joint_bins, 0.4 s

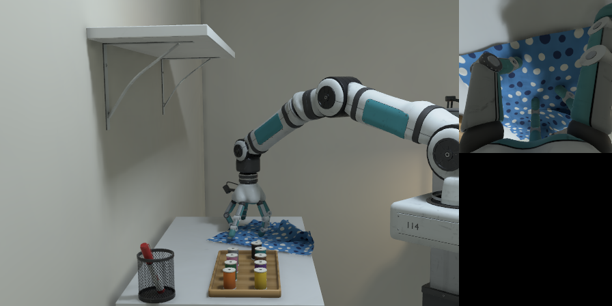R joints 94 65 54 0 61 137, 11 -707 965, 0 1 -100, -63 78 1, 80, tips 0 -48 146, 112 -36 130, 28 38 147, -29 39 147, -113 -36 129. Torso joints 801. Camera 1167 538 1410, -65 -75 -12, -75 66 -2

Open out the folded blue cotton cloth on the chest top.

138 146 94 128 144 172 133 128 128 128 128 128 128 128 129 128 129 128 128 128 128 128 128
